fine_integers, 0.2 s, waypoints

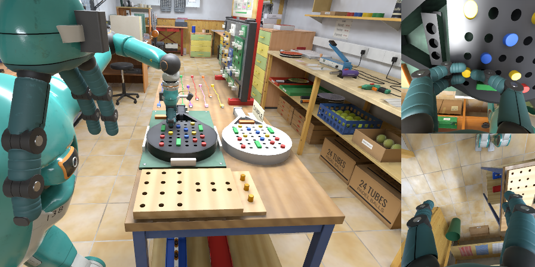R 353 -262 309, 0 0 -100, 0 100 0, 126, tips 0 -75 146, 12 74 147, -12 74 147. L 350 411 38, 0 1 -100, 14 -99 -1, 7, tips 0 12 129, 12 -11 131, -12 -12 131. Base. Camera 485 -477 445, -2 90 -44, 100 4 4
35305,-26183,30922,4,31411,1,12610,0,-7488,14559,1152,7363,14674,-1151,7363,14674,35037,41118,3766,-31221,-2124,1,679,0,1233,12901,1151,-1132,13062,-1151,-1181,13059,0,0,0

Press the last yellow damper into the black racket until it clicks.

35288,-26190,30920,5,31411,1,12610,0,-7487,14559,1151,7361,14675,-1152,7361,14675,34928,41117,4765,-31339,-1982,-7,1328,0,1632,12902,1151,-1532,13062,-1151,-1581,13059,2,-8,1
